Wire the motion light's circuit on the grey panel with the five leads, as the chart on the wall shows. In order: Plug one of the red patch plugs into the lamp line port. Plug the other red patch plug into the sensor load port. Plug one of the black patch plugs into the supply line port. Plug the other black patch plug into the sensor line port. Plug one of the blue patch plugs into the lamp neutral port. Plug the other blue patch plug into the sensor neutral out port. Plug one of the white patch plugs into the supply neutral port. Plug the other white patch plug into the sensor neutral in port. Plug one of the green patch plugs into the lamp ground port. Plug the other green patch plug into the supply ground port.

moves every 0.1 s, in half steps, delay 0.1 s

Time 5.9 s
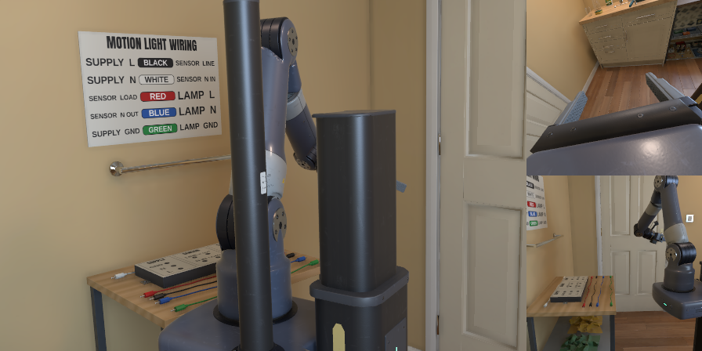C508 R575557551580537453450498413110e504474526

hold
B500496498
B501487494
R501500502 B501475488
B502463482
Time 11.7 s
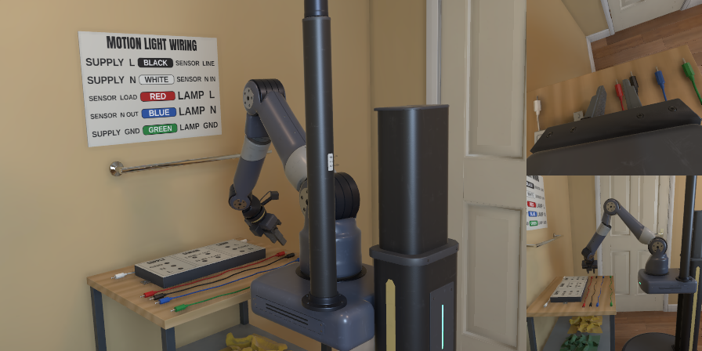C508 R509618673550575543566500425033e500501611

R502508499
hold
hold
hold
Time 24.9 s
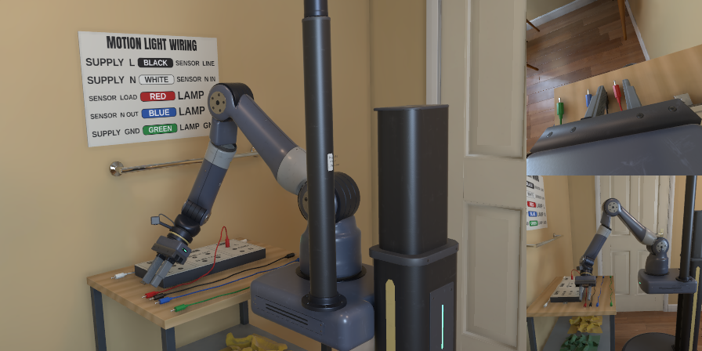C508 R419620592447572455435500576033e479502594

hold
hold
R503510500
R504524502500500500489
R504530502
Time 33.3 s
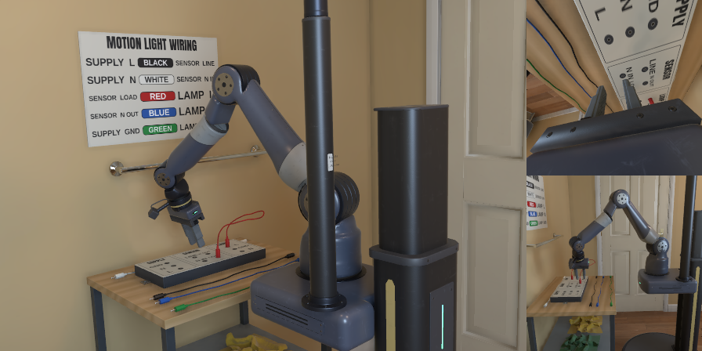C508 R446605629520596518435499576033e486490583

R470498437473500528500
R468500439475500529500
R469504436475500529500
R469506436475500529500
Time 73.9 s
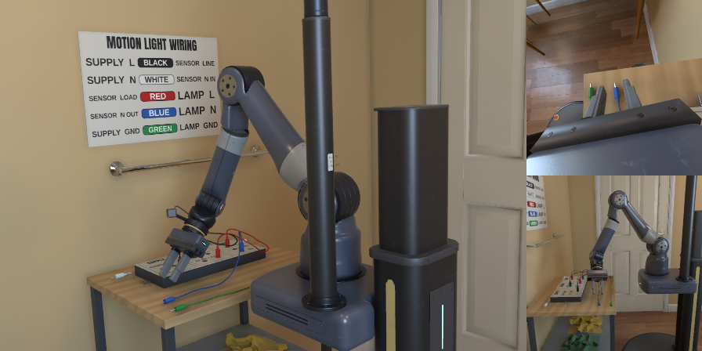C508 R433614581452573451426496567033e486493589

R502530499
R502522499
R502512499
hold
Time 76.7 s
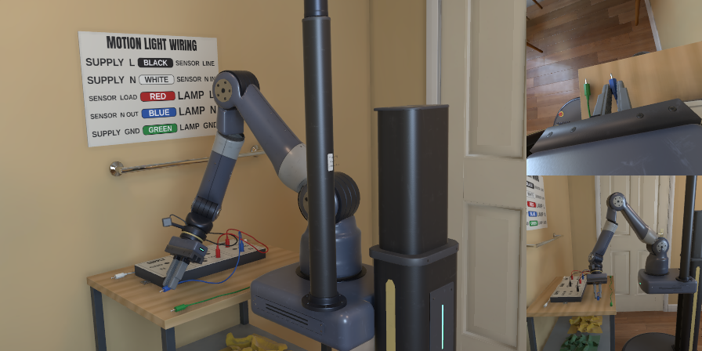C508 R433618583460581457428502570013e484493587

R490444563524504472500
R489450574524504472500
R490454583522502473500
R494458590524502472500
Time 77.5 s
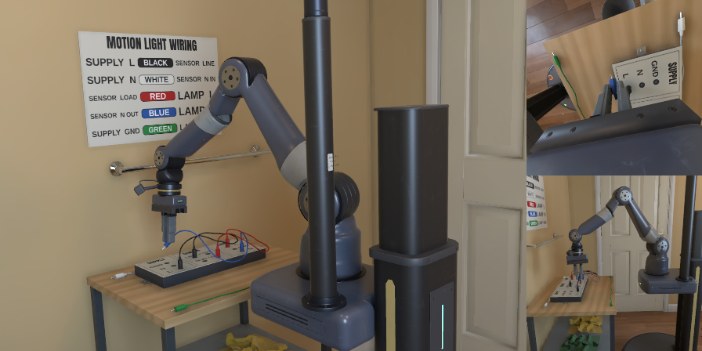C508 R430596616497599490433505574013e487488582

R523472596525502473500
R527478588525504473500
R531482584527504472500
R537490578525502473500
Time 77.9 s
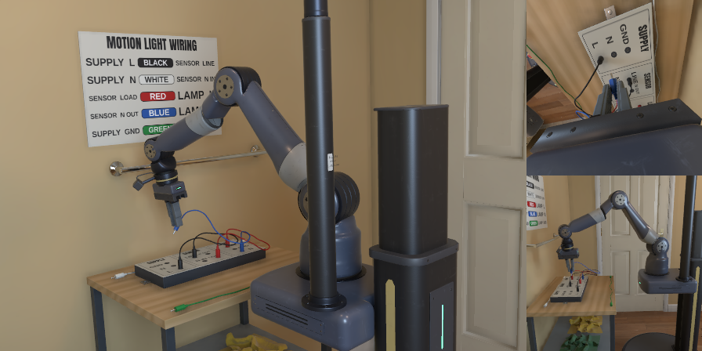C508 R434590637517598508437505577013e484494587

R543498566524502472500
R545506556524502472500
R544516544525502473500
R544528534525502473500
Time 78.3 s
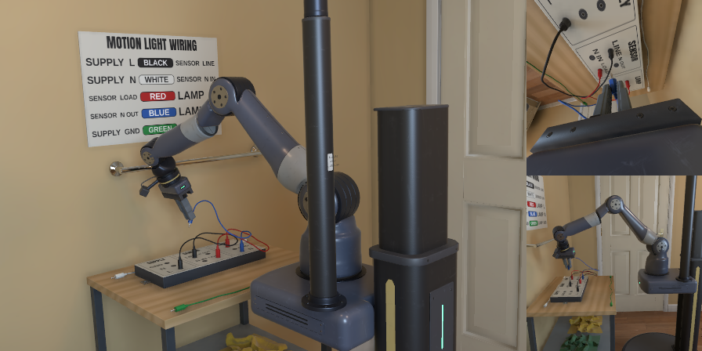C508 R444590654540588526440504580013e479501592

R537542525525502473500
R528554517522502476500
R516558508518502481500
R508554504513500487500
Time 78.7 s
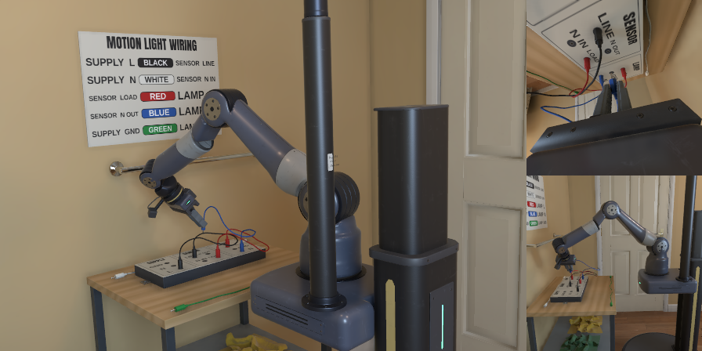C508 R451600659556573539442501581013e472510594

R504544499506500495500
R504538499
R503526500
R502516499
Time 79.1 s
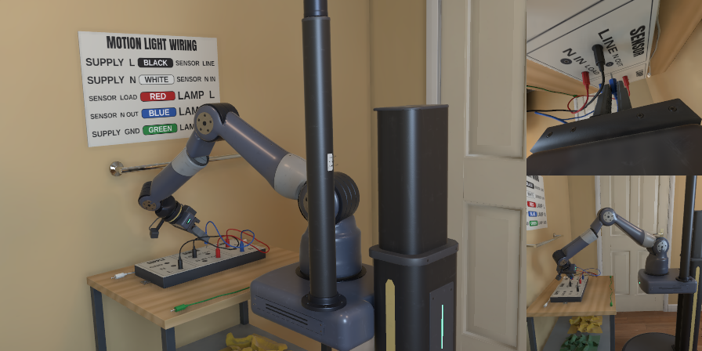C508 R451609659559569542442500582013e469515596

R502508499500500500500
hold
hold
hold
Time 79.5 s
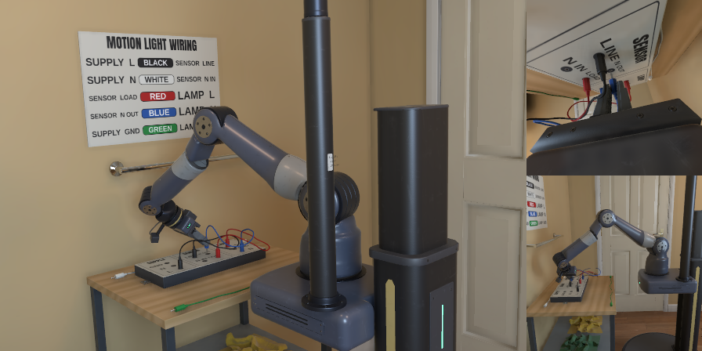C508 R451612659559569542442500582013e469517596

hold
R504502502
R507508502
R507512502
R503512500501500502500
R502514499
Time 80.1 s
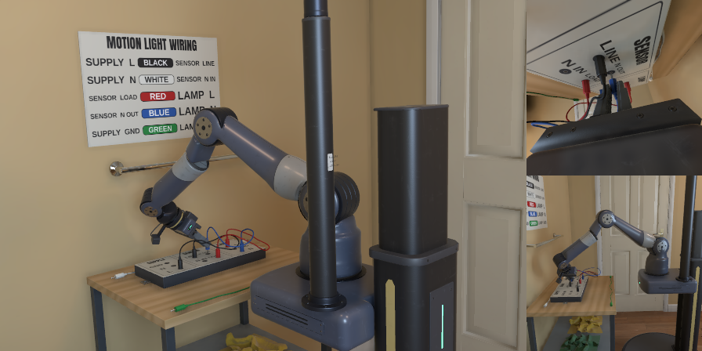C508 R452614660559569542442500582013e468518597

R503520500
R503522500
R503522500
R503522500
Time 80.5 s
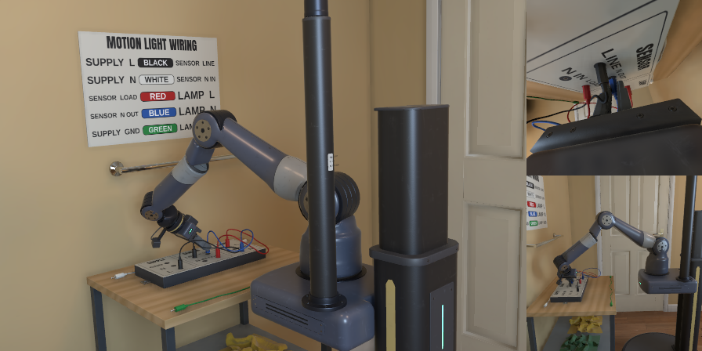C508 R452616659559569543442499581013e468520597

R503520500
hold
hold
R503514500
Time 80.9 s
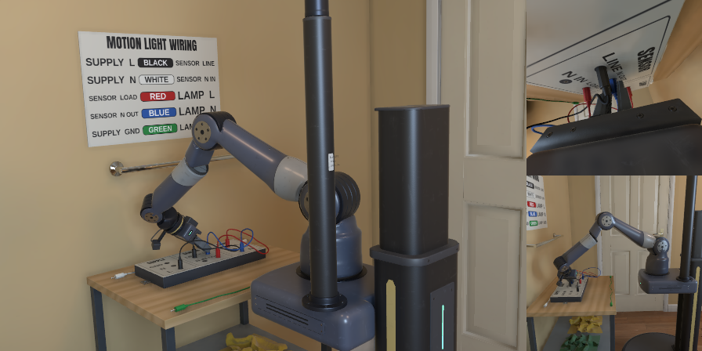C508 R452617659559568543442499581013e467520597

R503506500
R503502500
R503500500
hold
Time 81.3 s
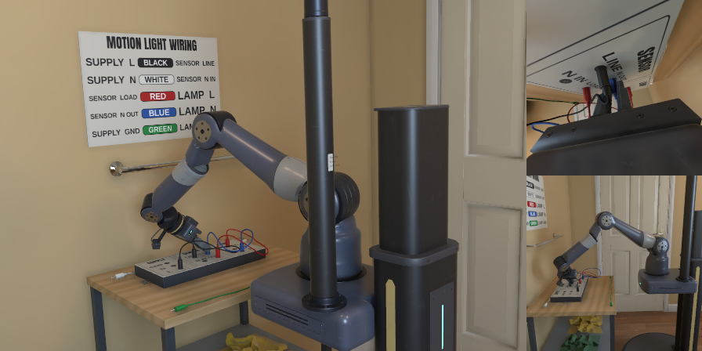C508 R452617659559569543442499581013e468520597

hold
hold
R503500500500500500512
hold
hold
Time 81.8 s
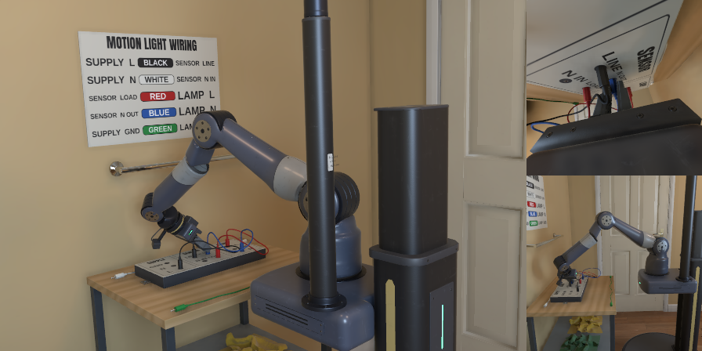C508 R452617659558569542442499581015e468519597

hold
R496492495
R485478487
R472462476
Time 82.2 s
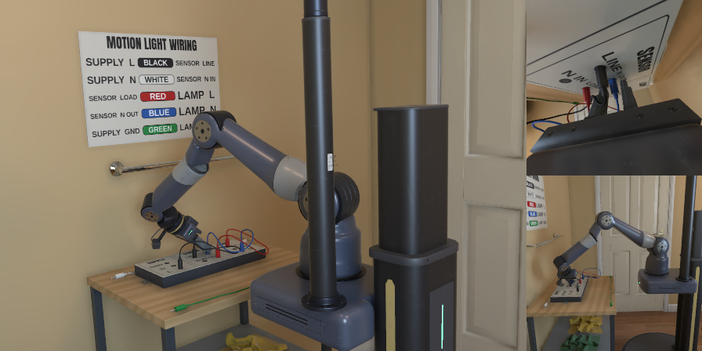C508 R451616659559569542442500581025e468519597

R459448466
R451442462498500504500
R451446459493500513500
R455456461487500523511
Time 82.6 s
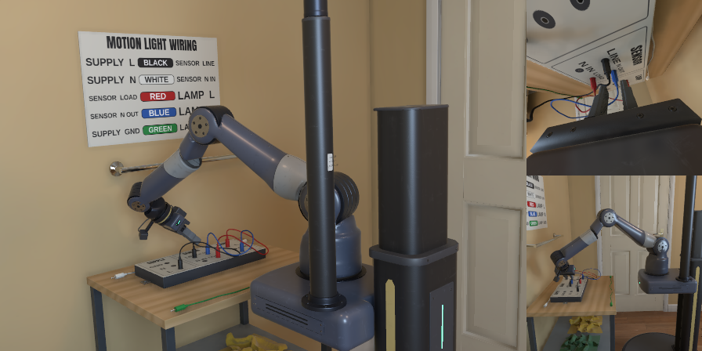C508 R443606653558570542442499581025e466515591

R465470464483498531500
R471484469481498532500
R475492471481498532500
R474498472481498535500
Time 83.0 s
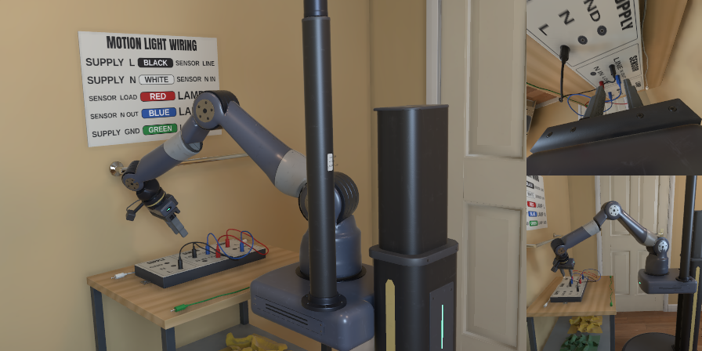C508 R434599645541585534441496581036e471506587

R474500472481498535500
R471504472481498535500
R469510473480498533500
R467514477480498533500
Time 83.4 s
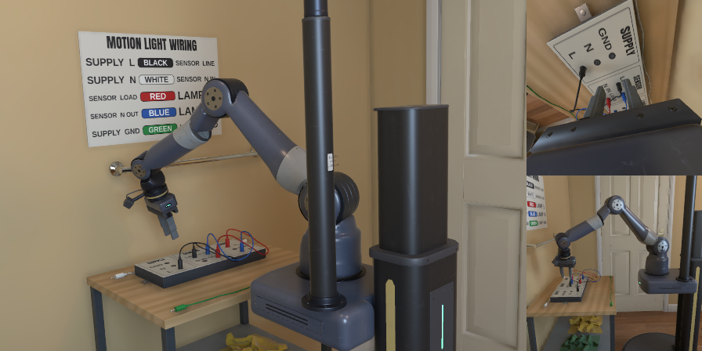C508 R427600639517596522441492581036e477499586

R463518478480498533500
R459520479479498531500
R457524483477498533500
R452526486477498533500
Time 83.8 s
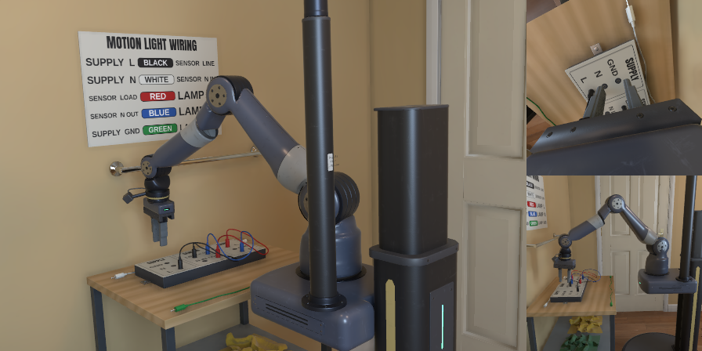C508 R419604634493600507442491581036e479498589

R449526489476498531500
R446526491476498531500
R446526496475498529500
R444524502473496528500
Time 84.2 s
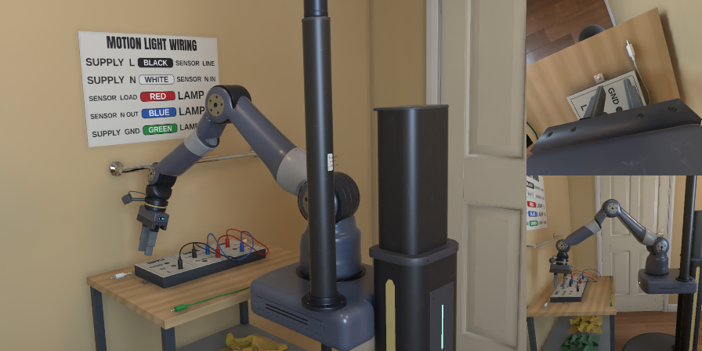C508 R407610631470595489443492582036e477505595

R442522506473496528500
R446520508474496525500
R453518511474496522500
R464514509479498519500
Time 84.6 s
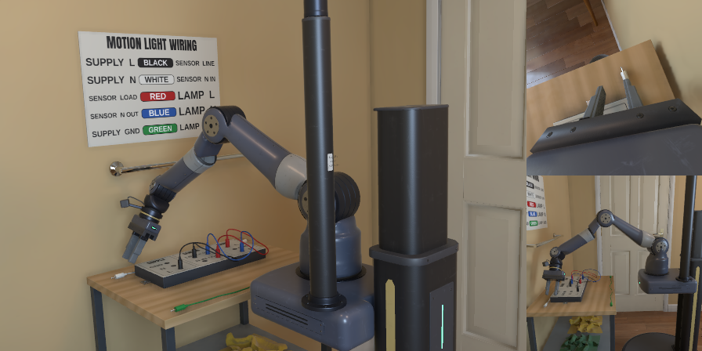C508 R394616633453583470442496581036e473519604

R475514507485500514500
R481516505492500509500
R490516503
R498512501
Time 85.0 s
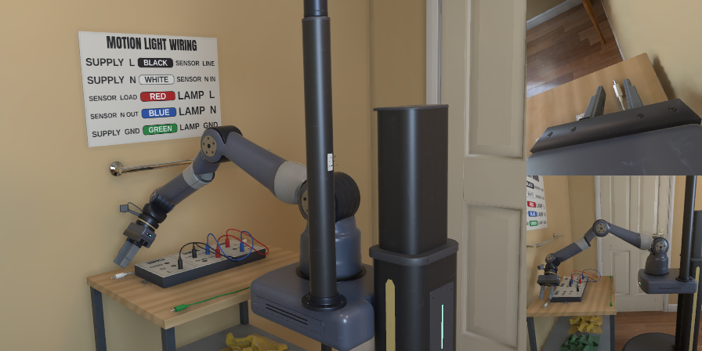C508 R387619635445574460441500581036e471531609

hold
hold
hold
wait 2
R504508499
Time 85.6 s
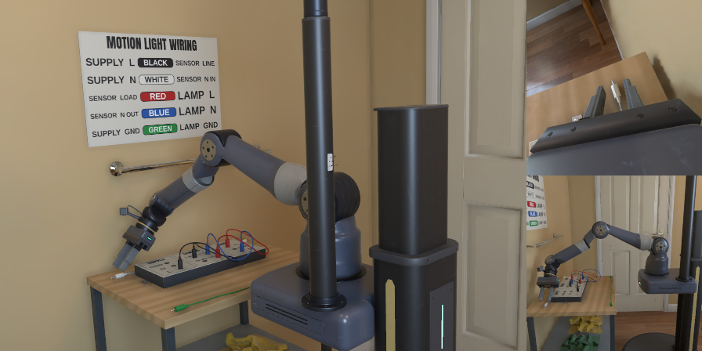C508 R387621635445573460441500581036e471533609

R507518500500500500489
R506524501
R504522499
R503516500
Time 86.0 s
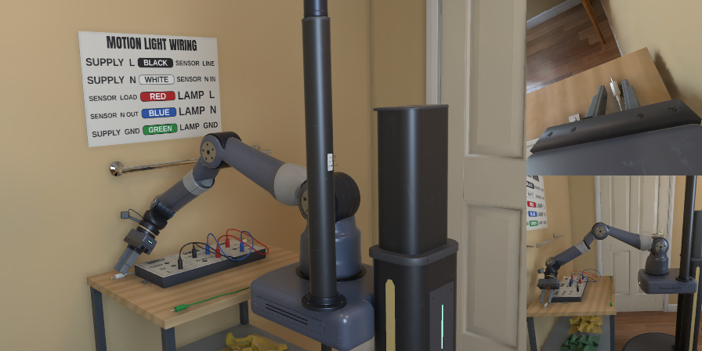C508 R388625635445573460441500581025e470535609

R502508499
R502504499
R502500499
hold
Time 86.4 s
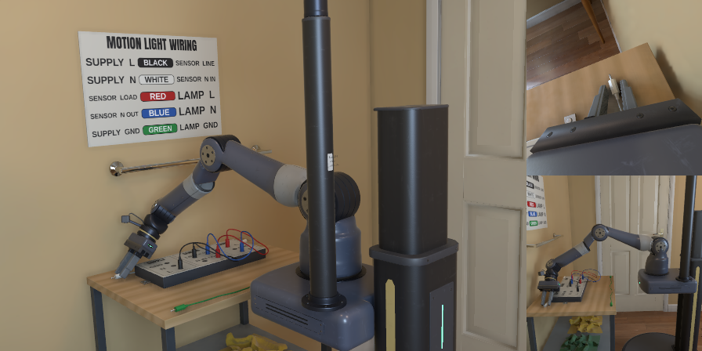C508 R388627635445573460441500581025e470537610

R502500499499500498475
hold
hold
hold
hold
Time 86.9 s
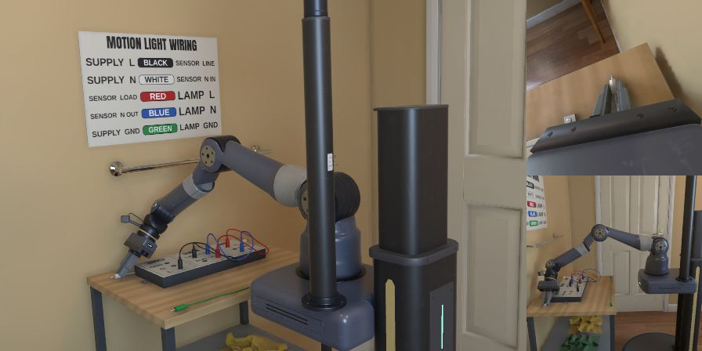C508 R388627635445573460441500581013e470537610

hold
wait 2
R503488498506500498500
R503476498512500496500
R506466498520498493500
